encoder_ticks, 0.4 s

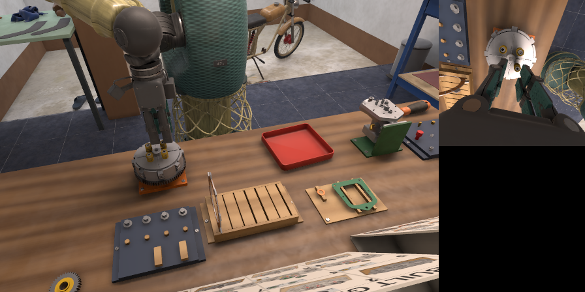R joints 145 43 37 102 -55 -75 -43, 720 -304 132, 1 0 -100, -98 19 -1, 28. Torso joints 456. Base. Camera 1266 -308 529, -73 20 -65, 29 96 -4
3695,2535,2470,3208,1425,1190,1560,28,456,0,0,2048

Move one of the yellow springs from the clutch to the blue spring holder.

3715,2535,2447,3228,1438,1201,1649,28,456,0,0,2048
